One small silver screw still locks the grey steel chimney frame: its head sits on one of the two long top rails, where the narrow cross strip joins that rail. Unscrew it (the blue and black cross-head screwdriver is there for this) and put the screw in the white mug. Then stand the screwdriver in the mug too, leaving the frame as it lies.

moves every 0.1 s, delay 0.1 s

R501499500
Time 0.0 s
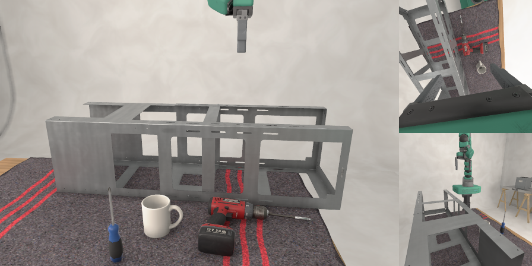C518 R528510452499600500489500401110e576433417

R495502496500500501500
R487506490499499502496
R474513482499498505500
R462520474498497507497
R455525465497497508500
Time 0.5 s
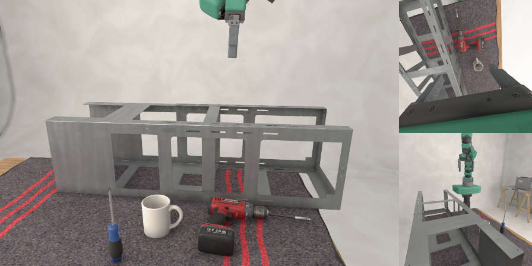C518 R520514446494600499491499400103e573435415

R450527463497497510496
R450528459497497511500
R451527458498498511497
R453527457497500511500
R456528456496501511496
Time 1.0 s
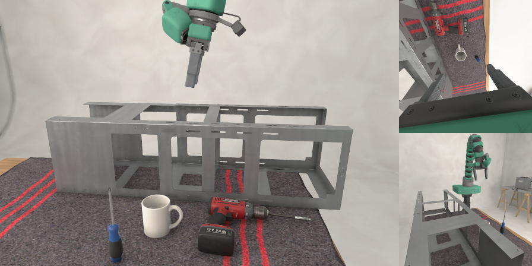C518 R493530425478597493496492400096e561443408

R458530455496502511500
R459531454497504511495
R460534454497506512500
R464536454497507512494
R469538457498509511500
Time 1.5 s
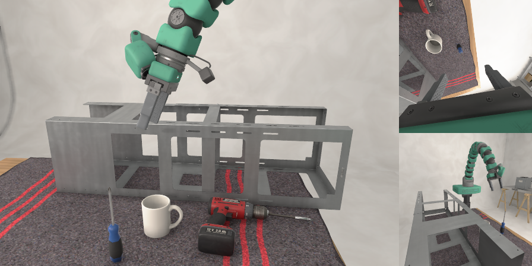C518 R471548401460591489491484402081e548455398

R472543459500512511493
R480551465503516511500
R489553475506520512500
R497541484506517510500
R500519493
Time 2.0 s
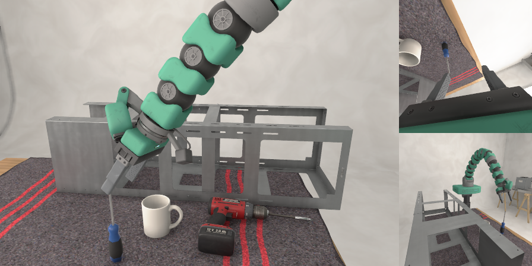C518 R460574383443582506468484407074e537473376

R501503499501502502500
hold
Re500502495
hold
R503503501502502501491
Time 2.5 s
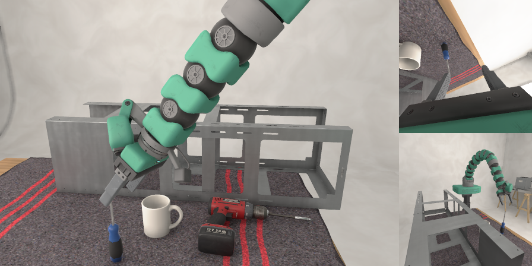C518 R460576382441580509465485408074e536477368

R511518506507510504500e502520470
R519533510513517507500e499536455
R521540515516518508497e494544460
R517543520516515508500
R507545519514510508500
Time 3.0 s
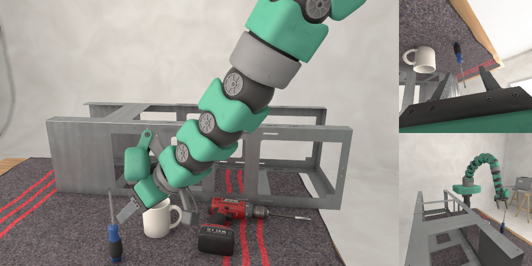C518 R466591387438570536446496416062e536490355

R495545515509505507500
R489539511505501506500
R490529508504500505500
R493518504
R497506501501500502500
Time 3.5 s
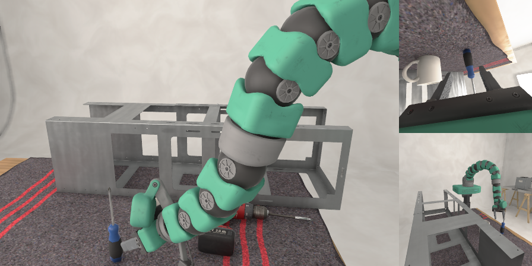C518 R463612394435558549441501420062e528516353

hold
hold
hold
hold
hold
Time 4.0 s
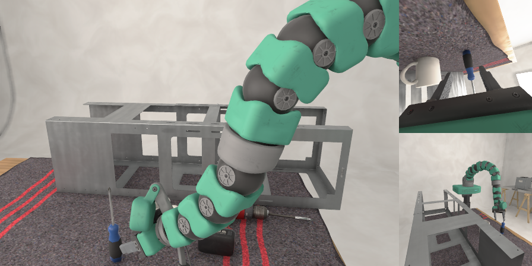C518 R463613394434557549441500420062e527519354

hold
R500498499
R500497499
hold
hold
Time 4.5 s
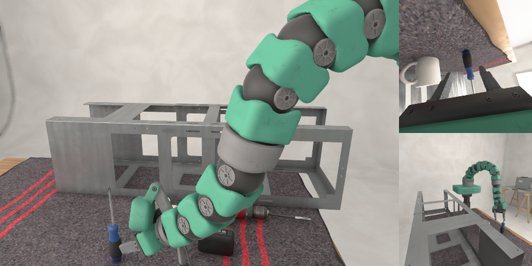C518 R463613394434557549441500420062e527519353

hold
R495503503
R488509507500500500495
R482516511
R478517512500499501497
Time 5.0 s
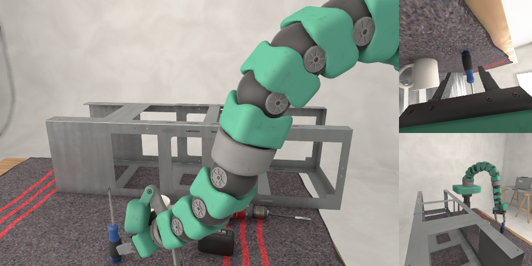C518 R459616396435558549440501420057e525521356

R478517512
R482516512
R483511511
R486511511
R487510510
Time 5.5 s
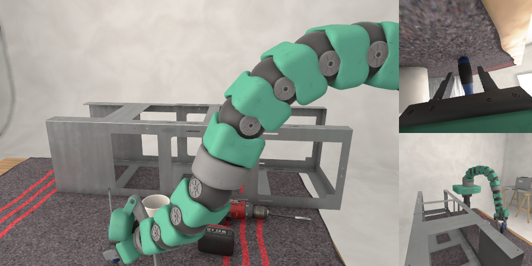C518 R449625402434557549441501419055e520532365

R489507507
R495504504
hold
hold
hold
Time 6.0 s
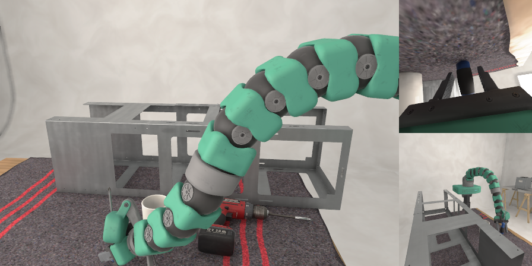C518 R445628405434557549441500419055e518538369

R500498500500500500495
hold
hold
R501499500500500500495
hold
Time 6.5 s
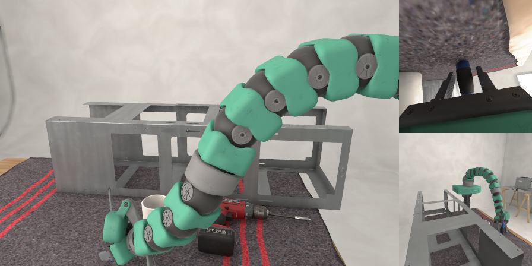C518 R445628405434557549441500419045e518538369

R500498500500500500495
hold
R501498500500500500495
hold
R501499500500500500495
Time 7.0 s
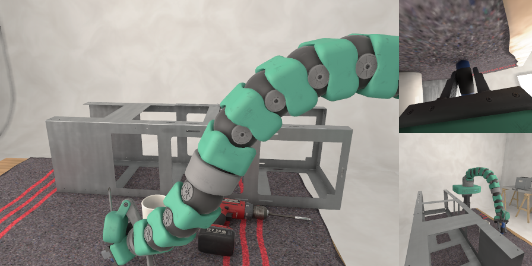C518 R445628405434557549441500419035e518538369

R500499500
R500498500500500500495
hold
hold
hold
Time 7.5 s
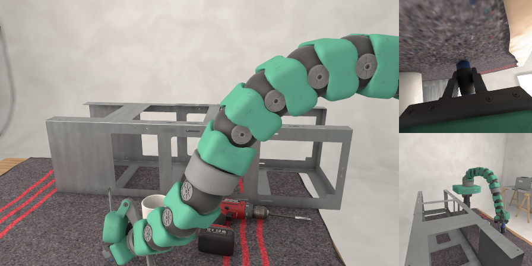C518 R445628405434557548441501419029e518538369

R501498500500500500495
hold
hold
hold
R501494500e500496500
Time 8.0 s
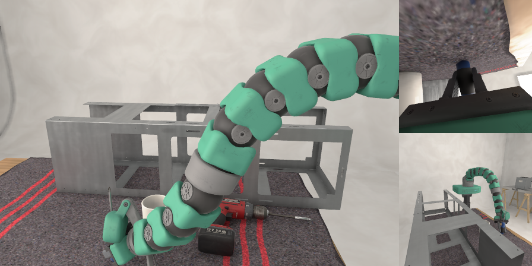C518 R445628405434558548441501419029e518537369

R500486500e501489500
R500478500e500481500
R501474500e501476500
R501470499e501473499
R501470500e501473499
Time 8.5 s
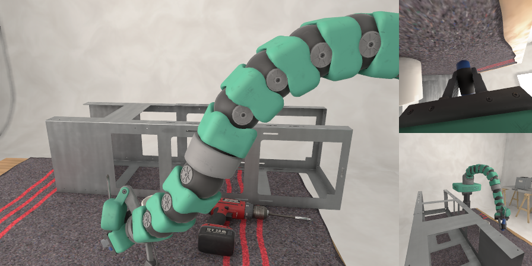C518 R445619405434557549441501419029e518530369

R501473499e500475499
R501476500e500478499
R501481500e500483500
R501490500
R500496500
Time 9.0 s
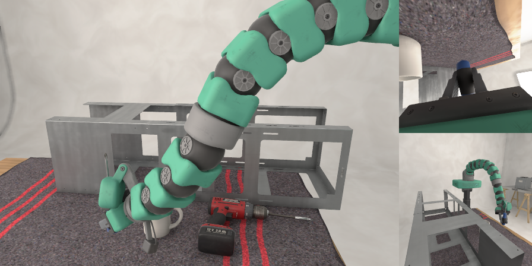C518 R445607405434558549441501419029e518517369

hold
hold
hold
R501496501499501501500
R500489506497503504500
